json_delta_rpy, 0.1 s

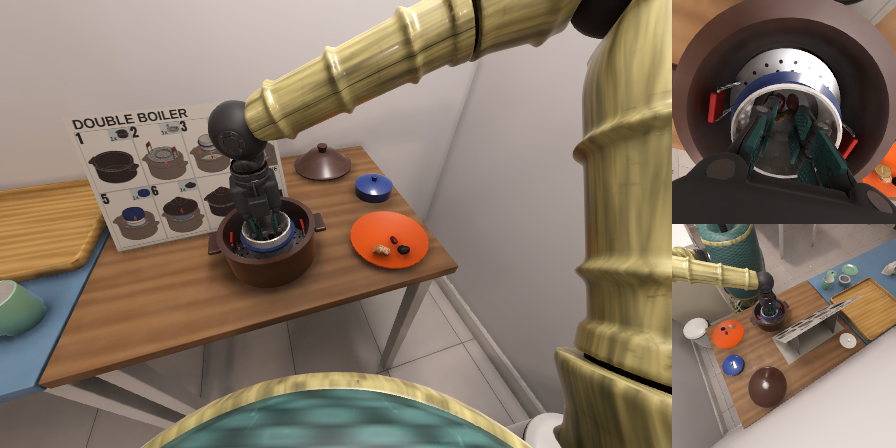R 508 142 71, 0 0 -100, 31 -95 0, 25. Head -1 44. Camera 132 -1 464, 72 -1 -69, -1 -100 0

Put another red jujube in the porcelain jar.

{"arm": {"grip": 0.27}}
